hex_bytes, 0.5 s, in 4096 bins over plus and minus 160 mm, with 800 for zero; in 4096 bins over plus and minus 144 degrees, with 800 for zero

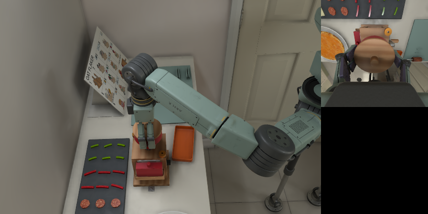R -79 771 625, 0 100 0, 0 0 100, 86. Camera 1728, -4 73 69, 100 5 0

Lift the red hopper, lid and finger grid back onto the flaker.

81480A87A8008008005BB
